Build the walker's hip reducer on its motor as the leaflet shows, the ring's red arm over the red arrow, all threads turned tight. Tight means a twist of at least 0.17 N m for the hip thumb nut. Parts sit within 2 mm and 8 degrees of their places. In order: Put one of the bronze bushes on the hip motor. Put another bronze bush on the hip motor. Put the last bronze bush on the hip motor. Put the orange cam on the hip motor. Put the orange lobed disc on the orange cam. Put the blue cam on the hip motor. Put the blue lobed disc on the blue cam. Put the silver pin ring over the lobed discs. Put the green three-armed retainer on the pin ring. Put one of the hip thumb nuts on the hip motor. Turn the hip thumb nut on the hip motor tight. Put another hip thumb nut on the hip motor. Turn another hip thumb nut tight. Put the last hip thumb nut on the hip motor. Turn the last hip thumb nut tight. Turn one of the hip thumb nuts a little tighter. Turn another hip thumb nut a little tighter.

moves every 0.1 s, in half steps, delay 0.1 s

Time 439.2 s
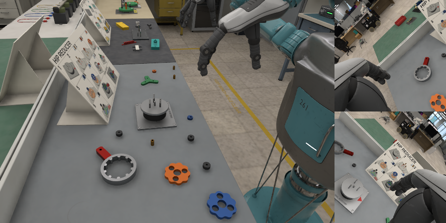C536 R528557462500600500402500479096t515488623i521606624m504606625e582550518 L532549355500600500598500521096t515512623i521394624m504394625e596531306

hold
R498506500e489514498 L498506500e488518500
R498522498e472544491 L496522501e467552501
R496540499e459570488 L494542499500500498500e455580501
R494552499502500498500e456582486 L493554497e451592502
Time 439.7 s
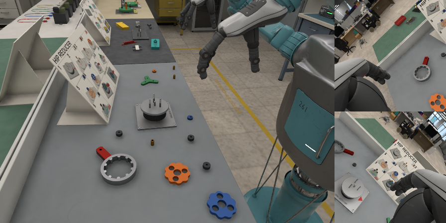C536 R527562461500600500402500479096t515488623i521606624m504606625e577558517 L531554355500600500598500521096t515512623i521394624m504394625e590541306

R496554501e459580488 L498554498e453592501
R502552500e463576489 L502550502e456586505
R504544501e465570487 L504542501e466568505
R504530501500500500500e464558483 L504530501e480544502
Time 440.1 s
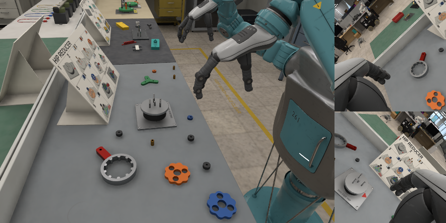C536 R527573461501600500402501479096t515488623i521606624m504606625e569575515 L531565355500600500598500521096t515512623i521394624m504394625e581559306

R504510499e480530492 L504510501
R504498499e496506499
R502496502500500500500e500496498 L504498501
R500502500 L502502500500500500500
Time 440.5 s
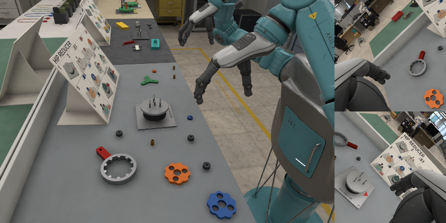C536 R528573462500600500402500479096t515488623i521606624m504606625e566578513 L532566355500600500598500521096t515512623i521394624m504394625e580561307

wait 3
Ri501500500m501500500
Ri502500500
Ri502500500m502500500
hold
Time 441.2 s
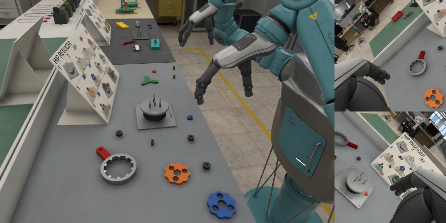C536 R528574462500600500402500479096t515488623i523605624m505606625e566579513 L532566355500600500598500521096t515512623i521394624m504394625e580561306

hold
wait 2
R491510486t500502501i501495501m500498500e497496496
R481520469t500507501i500489501m500492500e498496498
R472532451t500512501i500486501m500488500e492490491
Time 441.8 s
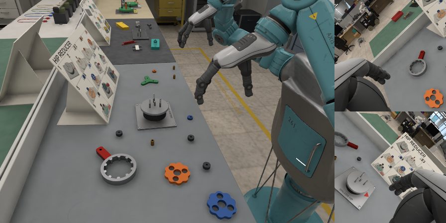C536 R526576458500600500402500479096t515490624i524599625m506603625e566578513 L532566355500600500598500521096t515512623i521394624m504394625e580561306

R467540437t500513501i500488500m500488500e487488486
R458550425i500489500m500488500e474492473
R452556416t500505499i500489500m500488500
R449560410t500503498i500489500m500488500
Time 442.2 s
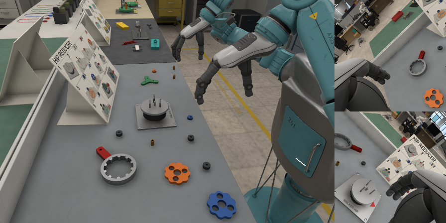C536 R517586443501600501402501479067t515504625i523584626m506587625e560576507 L532566355500600500598500521096t515512623i521394624m504394625e580561306

R449560410t500508499i500489500m500488500
R451560410t500510500i500488500m500488500
R451560410498500502500t500511500i500495500m500488500
R449560410t500511500i500494500m500495500
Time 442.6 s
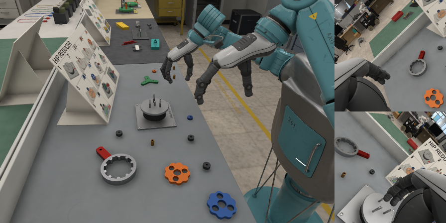C536 R507599423501600501402501479043t515513625i524571626m506572625e550580493 L532566355500600500598500521096t515512623i521394624m504394625e580561306

R449560410t500511500m500495500
R449558410t500503500i500498500m500499500
R451558410t500508498i500494498m500493498
R454556415t500502500i500499500m500499500
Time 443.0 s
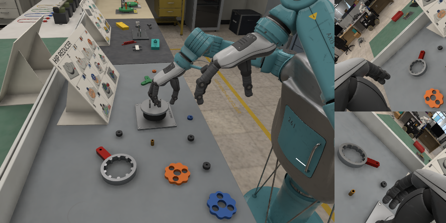C536 R496611404501600500402501479030t515522624i524567625m506567625e543585475 L532566355500600500598500521096t515512623i521394624m504394625e580561306

R459552427t500505499i500498499m500498499
R466550444t501516496i499493498m500494498
R476548460t500499500i500501500m500501500
R487542478t500507499i500498500m500497500
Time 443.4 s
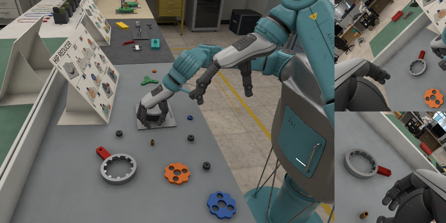C536 R489622391500600500402500479014t516533622i523562624m506563624e541590463 L532566355500600500598500521096t515512623i521394624m504394625e580561306

R496534493t499493503i501506502m500505502
R500520500
Rt500495501
Rt500498500i500501500
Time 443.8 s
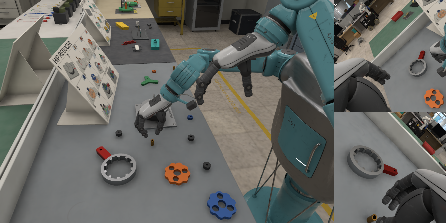C536 R489627390500600500402500479025t515528625i524567626m506567625e541592462 L532566355500600500598500521096t515512623i521394624m504394625e580561306

hold
R500502500
R502520500
R506540499
R504548499
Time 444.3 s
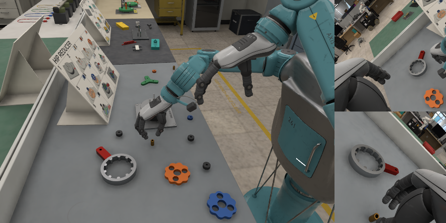C536 R489631390500600500402500479026t515527624i524567625m506568625e541595463 L532566355500600500598500521096t515512623i521394624m504394625e580561306

R502540500
R500524500
R500508500
hold
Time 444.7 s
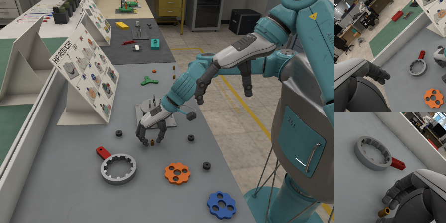C536 R489637390500600500402500479026t515527624i524567625m506568625e541598463 L532566355500600500598500521096t515512623i521394624m504394625e580561306

Rt500503500i500497500m500497500
Rt500505500i500495500m500495500
Rt500505500i500494500m500495500
Rt500505500i500494500m500495500
Rt500504500i500494500m500495500
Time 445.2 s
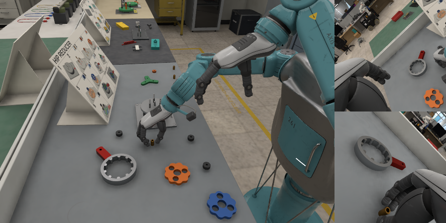C536 R489637390500600500402500479016t515531624i524562626m506563626e541598463 L532566355500600500598500521096t515512623i521394624m504394625e580561306

Rt500504500i500494500m500495500
Rt500504500i500494500m500494500
Rt500505500i500494500m500494500
Rt500505500i500494500m500494500
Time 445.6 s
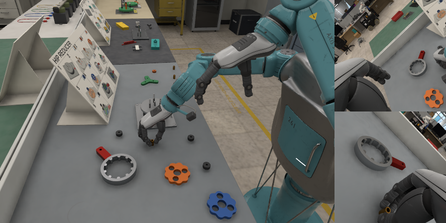C536 R489637390500600500402500479006t515535625i524555626m506556626e541598463 L532566355500600500598500521096t515512623i521394624m504394625e580561306

Rt500503499i499497499m500499499
Rt501507497i498497498m500498498
Rt501511496i498496498m500496497
Rt501510497i499496498
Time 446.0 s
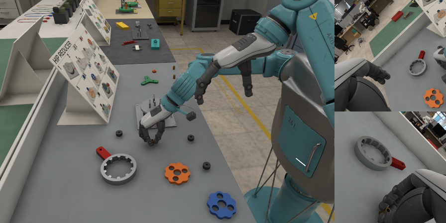C536 R489637390500600500402500479003t515536624i524554626m506555626e541598463 L532566355500600500598500521096t515512623i521394624m504394625e580561306

Ri499495498
hold
Rt501508497
hold
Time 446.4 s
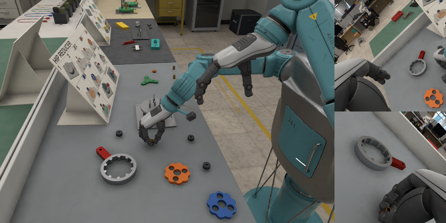C536 R489637390500600500402500479002t515537624i524554626m506555625e541598463 L532566355500600500598500521096t515512623i521394624m504394625e580561306

R500496500
R500480502e498482500
R501458504
R499432515500502500500
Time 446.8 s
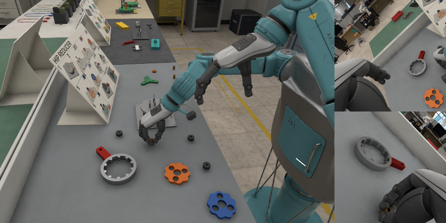C536 R489634390500600500402500479002t515537624i524554626m506555625e541595463 L532566355500600500598500521096t515512623i521394624m504394625e580561306

R498418531500504500500
R499412555500506500500
R498416578500508500500
R498440600500508498500e517472574
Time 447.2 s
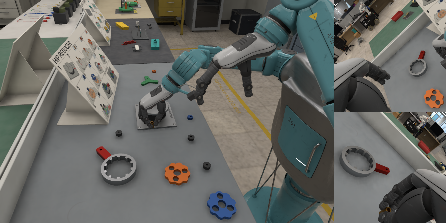C536 R489616399500600500402499483002t515537624i524554626m506555625e542587471 L532566355500600500598500521096t515512623i521394624m504394625e580561306

R499470615500506498500e524486589
R497490617502506500500
R496498611502506500500
R499500594500506498500
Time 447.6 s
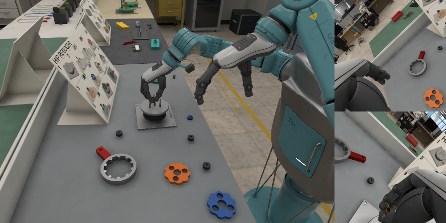C536 R488610423500600500401500487002t515537624i524554626m506555625e548586489 L532566355500600500598500521096t515512623i521394624m504394625e580561306

R499504576
R498512549502502500500
R499520525
R500516510
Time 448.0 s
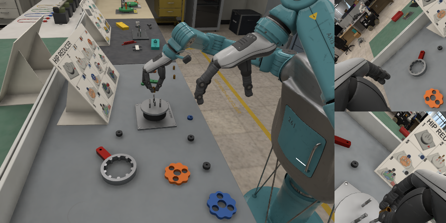C536 R488612437500600500401500490002t515537624i524554626m506555625e552588497 L532566355500600500598500521096t515512623i521394624m504394625e580561306

hold
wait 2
R500500498
hold
R500502498498500500500
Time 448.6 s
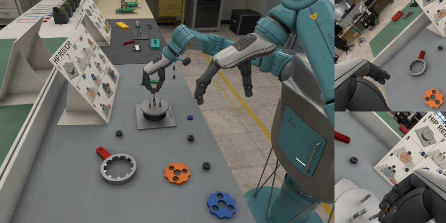C536 R488613438500600500400500490002t515537624i524554626m506555625e552589497 L532566355500600500598500521096t515512623i521394624m504394625e580561306

R500506498
R500510500
R500512500
R500512500
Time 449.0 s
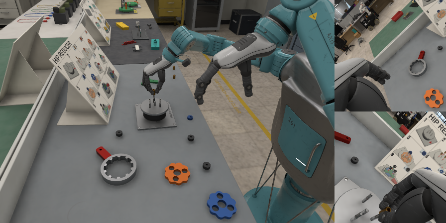C536 R488615438500600500400500490002t515537624i524554626m506555625e552590498 L532566355500600500598500521096t515512623i521394624m504394625e580561306

R500512500
R500512500
R500510500
R500510500
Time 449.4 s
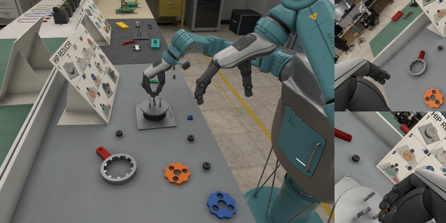C536 R488618438500600500401500490002t515537624i524554626m506555625e552591498 L532566355500600500598500521096t515512623i521394624m504394625e580561306

R500512500
R500512500
R500512500
R500512500
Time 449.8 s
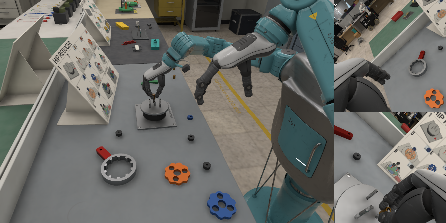C536 R488620438500600500401500490002t515537624i524554626m506555625e553592498 L532566355500600500598500521096t515512623i521394624m504394625e580561306

R500512498
R500510498
R500510498
R500512500e503498504
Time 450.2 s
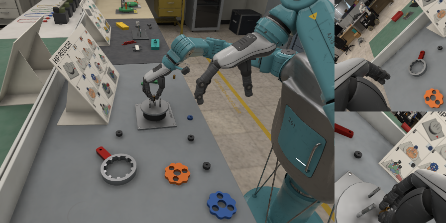C536 R488622438500600500400500490003t515537624i524553626m506555625e553593499 L532566355500600500598500521096t515512623i521394624m504394625e580561306

R500514500
hold
R500504498
hold
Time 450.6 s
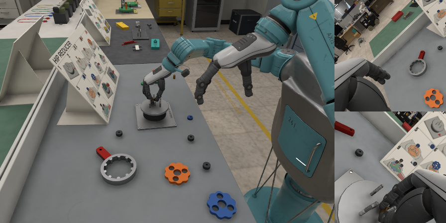C536 R488624438500600500400500490003t515537624i524553625m506555625e553593499 L532566355500600500598500521096t515512623i521394624m504394625e580561306

hold
Rt500506498i499497499m500497498
Rt500502500i500499500m500499500
Rt500499500i500501500m500501500
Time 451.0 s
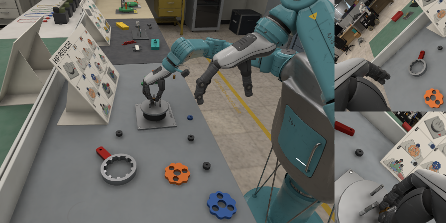C536 R488624438500600500400500490003t515536624i524553626m506555625e553593499 L532566355500600500598500521096t515512623i521394624m504394625e580561306

Rt500499500i500501500m500501500
Rt500499500i500502500m500502500
Rt501498500i500503500m500503500
Rt501496500i500504500m500504500
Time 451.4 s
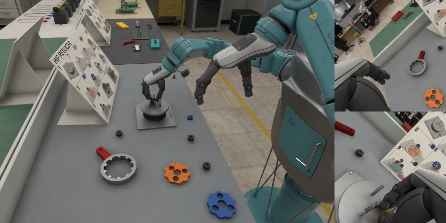C536 R488624438500600500401500490008t515534624i524555626m506558626e553593499 L532566355500600500598500521096t515512623i521394624m504394625e580561306

hold
Rt500499500i500505500m500503500
Rt500501500
Rm500501500
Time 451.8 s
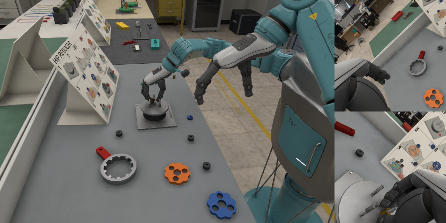C536 R488624437500600500401500490014t515531624i524560626m506561625e553593499 L532566355500600500598500521096t515512623i521394624m504394625e580561306

hold
hold
R500478502
R501456504t500497500i500502500m500502500
R504440522500502500500t500494500i500506500m500506500
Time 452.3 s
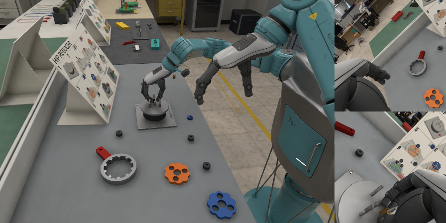C536 R488621438500600499400500490015t516532624i524562626m506562625e553591499 L532566355500600500598500521096t515512623i521394624m504394625e580561306

R512440549500504500500
R519460584500506500500
R525488611500510500500i500501500
R525506623500514500500
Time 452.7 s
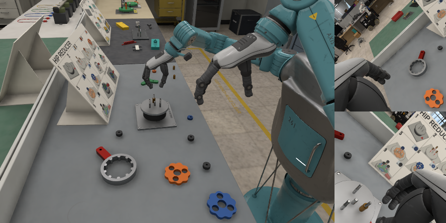C536 R491611451500600499400500494026t515527624i524567626m507567625e560589509 L532566355500600500598500521096t515512623i521394624m504394625e580561306

R528512625502514500500
R527512623502516500500
R527514623500516498500
R527512623500516500500
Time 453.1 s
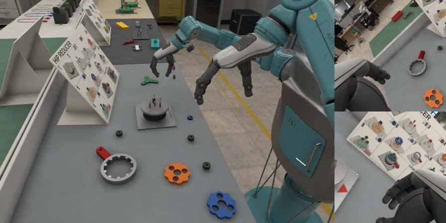C536 R496613475499600500400499503026t515526624i524567626m507567625e572590519 L532566355500600500598500521096t515512623i521394624m504394625e580561306

R528512625500518500500
R528512625500518500500
R527512623502518500500
R527512623502516500500
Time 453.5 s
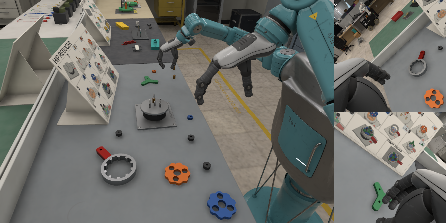C536 R501616501499600499401500516026t515526624i524567626m507567625e589589528 L532566355500600500598500521096t515512623i521394624m504394625e580561306

R527514623500514500500
R526514617500514500500e543498512
R524514607500512500500e532502508
R518518590502508500500e524502505 L498500500
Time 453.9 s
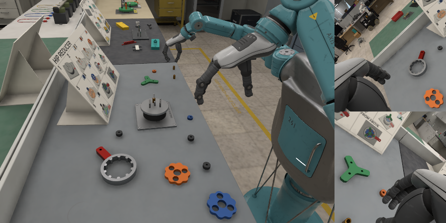C536 R508619530500600500404500528026t515526624i524567626m507567625e602588532 L532566355500600500598500521096t515512623i521394624m504394625e580562306

R514524571502506500500
R510530539
R503534514
R500520502
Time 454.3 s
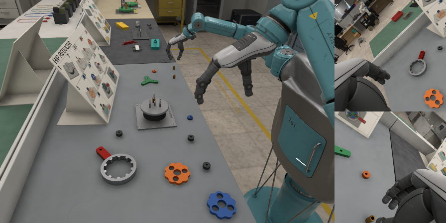C536 R510625543500600500405500531026t515526624i524567626m507567625e605588533 L532566355500600500598500521096t515512623i521394624m504394625e580561306

hold
hold
hold
R498524498
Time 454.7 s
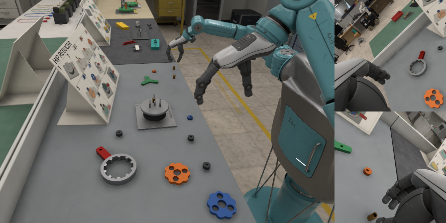C536 R510626543500600500405500531026t515526624i524567626m507567625e605588533 L532566355500600500598500521096t515512623i521394624m504394625e580561306

R497544496
R498550498
R498542498498500500500
R500524500
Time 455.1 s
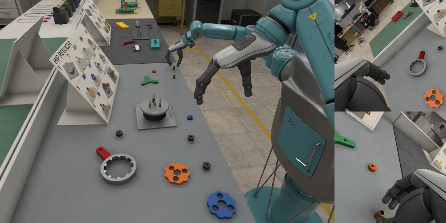C536 R510635543500600500405500531026t515526624i524567626m507567625e606588533 L532566355500600500598500521096t515512623i521394624m504394625e580561306

R500508500
hold
Rt500503500i500496500m500497500
Rt500505500i500494500m500495500
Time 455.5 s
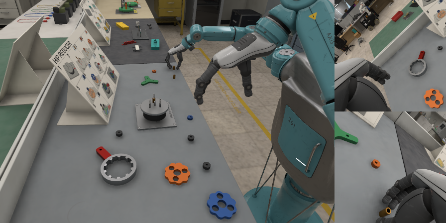C536 R510637543500600500405500531025t515527624i524567626m507567625e606588533 L532566355500600500598500521096t515512623i521394624m504394625e580561306

Rt500505500i500494500m500495500
Rt500504500i500494500m500494500
Rt500504500i500494500m500495500
Rt500504500i500494500m500494500
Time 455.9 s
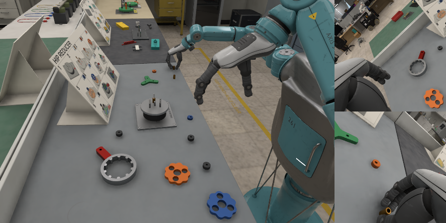C536 R510637543500600500405500531012t516533624i524559626m507560626e606588533 L532566355500600500598500521096t515512623i521394624m504394625e580561306

Rt499504500i500494500m500494500
Rt499504500i500494500m500494500
Rt500501499i499498499m500499499
Rt501505498i499498498m500498498
